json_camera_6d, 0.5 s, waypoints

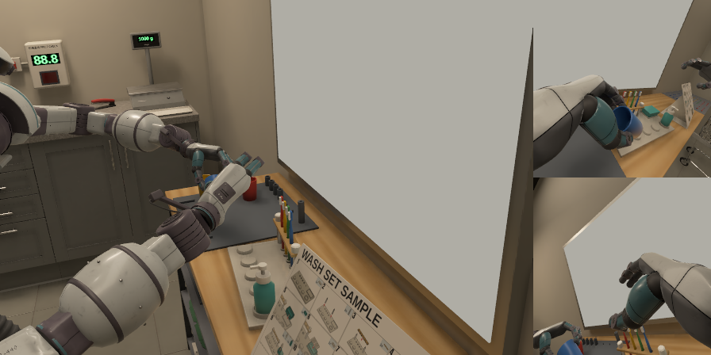R -79 -2 1177, 5 -12 99, 75 -65 -12, 78, tips 22 9 153, 33 107 155, 9 107 154. L -160 13 1526, 19 84 -50, -95 29 11, 52, tips 21 -20 153, 34 -93 155, 9 -93 154. Base. Camera 762, -5 -93 -36
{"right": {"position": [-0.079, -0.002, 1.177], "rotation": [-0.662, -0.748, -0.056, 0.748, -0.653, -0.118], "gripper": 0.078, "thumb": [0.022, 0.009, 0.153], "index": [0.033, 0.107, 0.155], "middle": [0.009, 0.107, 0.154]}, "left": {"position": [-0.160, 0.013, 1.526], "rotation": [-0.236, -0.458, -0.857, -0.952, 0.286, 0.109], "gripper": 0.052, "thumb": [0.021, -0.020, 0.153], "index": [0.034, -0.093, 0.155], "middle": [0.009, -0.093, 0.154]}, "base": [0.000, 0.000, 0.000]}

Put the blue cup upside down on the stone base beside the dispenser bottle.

{"right": {"position": [-0.101, 0.015, 1.294], "rotation": [-0.475, -0.800, -0.366, 0.866, -0.499, -0.033], "gripper": 0.078, "thumb": [0.022, 0.009, 0.153], "index": [0.033, 0.107, 0.155], "middle": [0.009, 0.107, 0.154]}, "left": {"position": [-0.137, -0.017, 1.460], "rotation": [-0.352, -0.730, -0.585, -0.894, 0.447, -0.021], "gripper": 0.037, "thumb": [0.022, -0.035, 0.151], "index": [0.033, -0.086, 0.154], "middle": [0.009, -0.086, 0.152]}, "base": [0.000, 0.000, 0.000]}
